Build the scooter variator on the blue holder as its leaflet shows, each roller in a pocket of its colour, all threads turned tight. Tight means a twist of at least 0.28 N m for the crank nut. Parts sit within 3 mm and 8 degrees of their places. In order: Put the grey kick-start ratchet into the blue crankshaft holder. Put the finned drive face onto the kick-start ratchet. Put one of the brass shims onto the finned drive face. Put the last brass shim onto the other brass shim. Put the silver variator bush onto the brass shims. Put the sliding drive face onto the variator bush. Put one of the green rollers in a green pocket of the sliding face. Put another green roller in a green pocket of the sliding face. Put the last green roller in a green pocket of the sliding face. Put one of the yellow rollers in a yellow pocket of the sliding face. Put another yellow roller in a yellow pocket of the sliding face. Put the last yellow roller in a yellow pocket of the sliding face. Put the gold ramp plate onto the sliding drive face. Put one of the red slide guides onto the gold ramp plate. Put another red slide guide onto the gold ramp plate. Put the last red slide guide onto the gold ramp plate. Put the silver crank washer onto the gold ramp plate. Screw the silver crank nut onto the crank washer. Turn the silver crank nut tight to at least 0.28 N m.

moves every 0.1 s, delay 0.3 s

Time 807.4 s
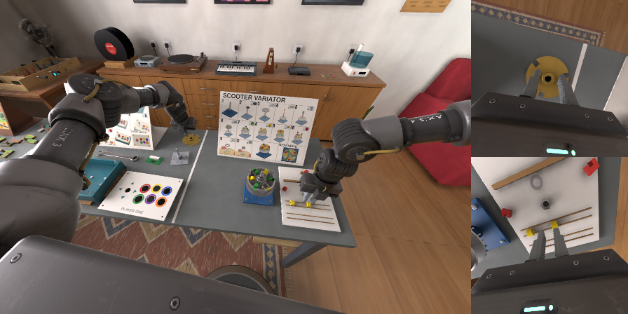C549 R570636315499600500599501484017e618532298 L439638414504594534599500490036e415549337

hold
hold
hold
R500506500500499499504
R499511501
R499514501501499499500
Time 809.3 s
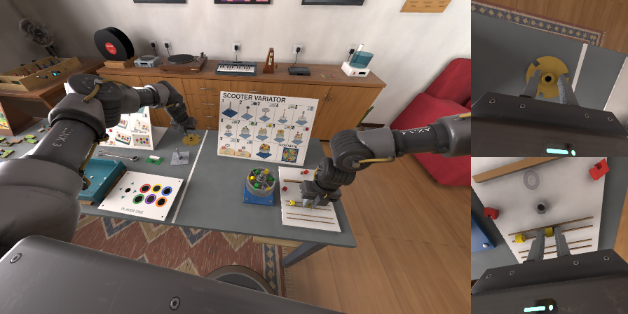C549 R571642314500600500599500489013e618538299 L439638414504594534599500490036e415549337

R499496500
R498489501
R489478503500496500500
R475468506500489500500
R462461509500483500500
R454460510500480500500e459466511
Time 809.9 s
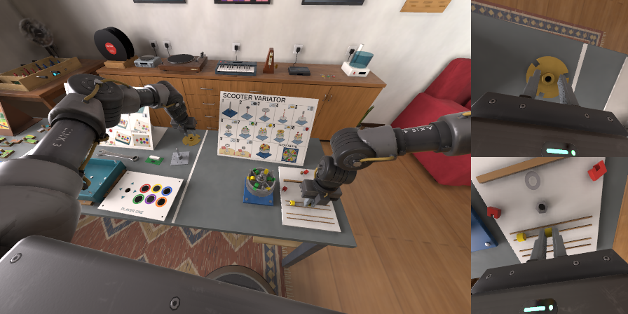C549 R571639315500600500599500489013e617534299 L439638414504594534599500490036e415549337

R449461511500479500500e455465510
R448462512499479500500
R449470512499479500500
R448482512500479500500
R457497510500484500500
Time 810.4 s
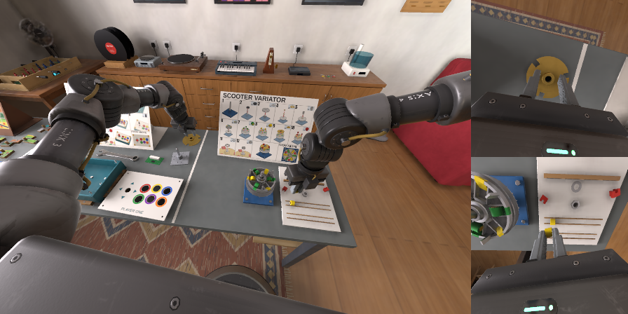C549 R549619319500600501598500521013e598518304 L439639414504594534599500490036e416549337

R476510506500492501500
R492513502
R500509500
hold
R500501500
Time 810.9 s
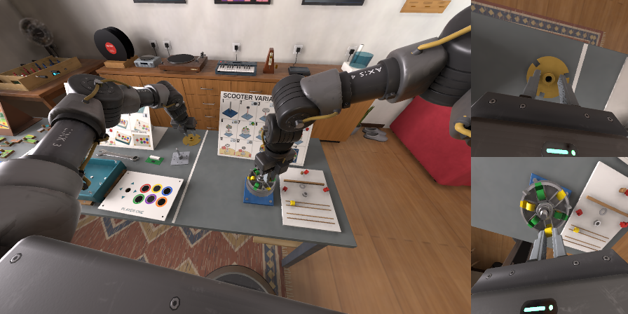C549 R529614324500600499589500546013e582517308 L439639414504594534599500490036e416549337

hold
hold
hold
hold
hold
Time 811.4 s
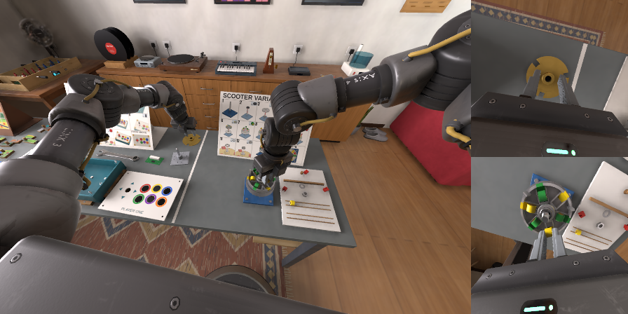C549 R529615324500600500589500546013e582518308 L439639414504594534599500490036e416549337

hold
R500507500
R501512499500501499500
R501515499
R500515499
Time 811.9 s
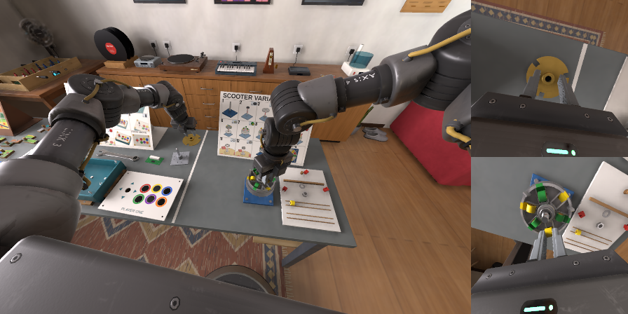C549 R529616324500600500589500546013e582518308 L439639414504594534599500490036e416549337

R500513499501500500500
R500510499e499502501
R500506500e499499500
hold
hold
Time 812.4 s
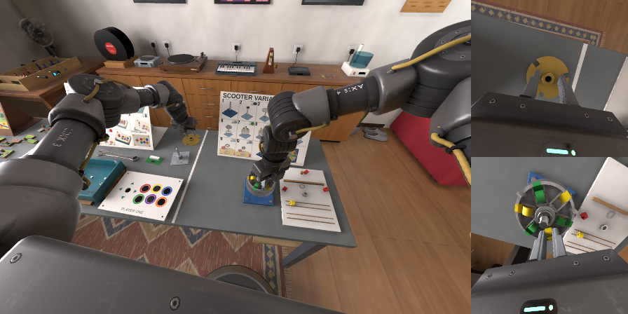C549 R529622323501600500589499545013e580523310 L439639414504594534599500490036e416549337

hold
R500501500500500500510
R500501500500500500504
hold
hold
R500498499
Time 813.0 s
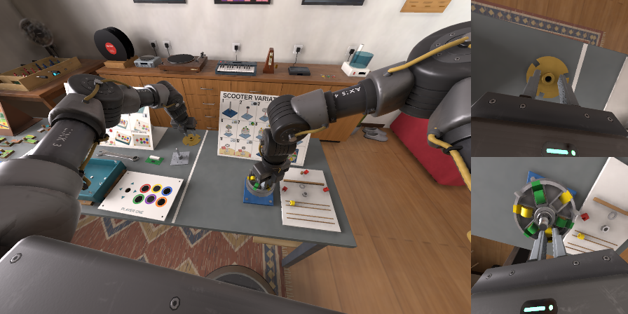C549 R529623324501600501589499545019e580523310 L439639414504594534599500490036e416549337

R500491499
R503481499500501500500
R507470499500503500500
R519475496500509500500
R536496491500517500500
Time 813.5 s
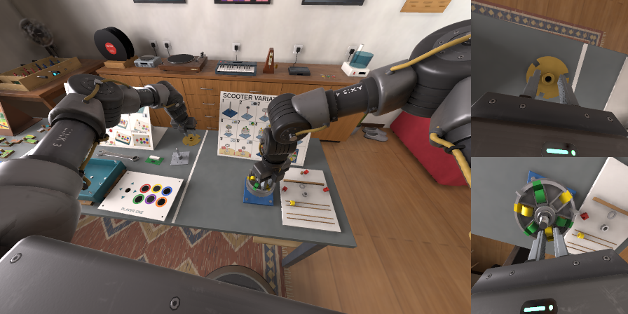C549 R529620323501600500589499545017e581520309 L439639414504594534599500490036e416549337

R546521489500523501500e542511492
R544537490499525501500e538523496
R535543492499524500500
R528543493500522499500
R521535494500517499500
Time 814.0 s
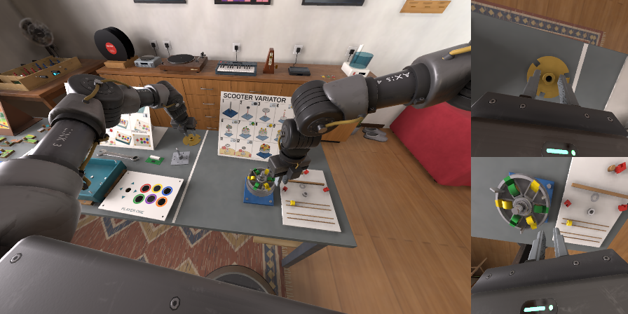C549 R544618320500600501598500520017e598520305 L439638414504594534599500490036e415549337

R514524496500512500500
R508513498501507500500
R503506499
hold
hold
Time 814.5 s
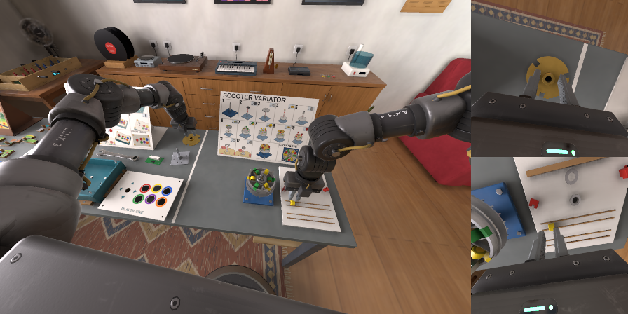C549 R557635317500600500599500488017e606533305 L439638414504594534599500490036e415549337

R500501500
hold
hold
hold
hold
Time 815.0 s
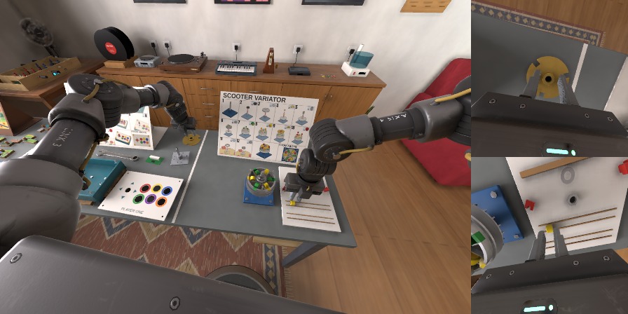C549 R557636317501600501599500488017e606533305 L439638414504594534599500490036e416549337

R500508500499500501504
R500514500499499501500
R500517500
R499516500
R499510500
